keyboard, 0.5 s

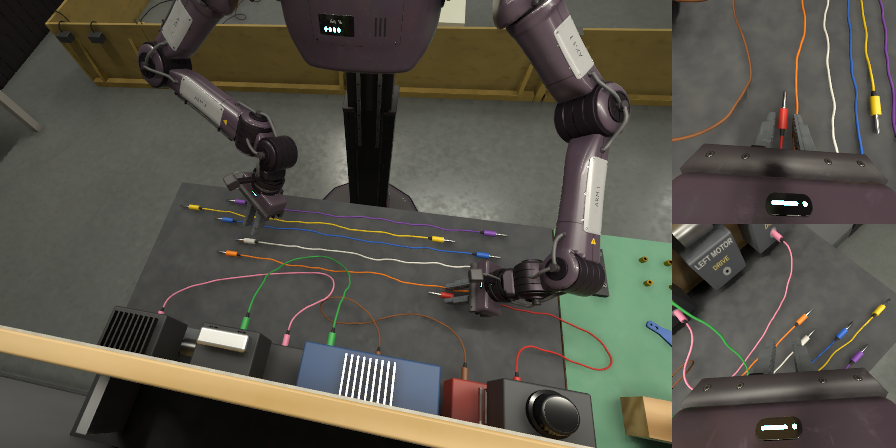R -255 744 382, -44 82 -36, -64 0 77, 24. L 213 859 240, -56 82 12, 20 -1 98, 24. Base. Camera 1731, -7 89 45, 100 7 0

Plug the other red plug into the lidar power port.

L> a1 f5 x24
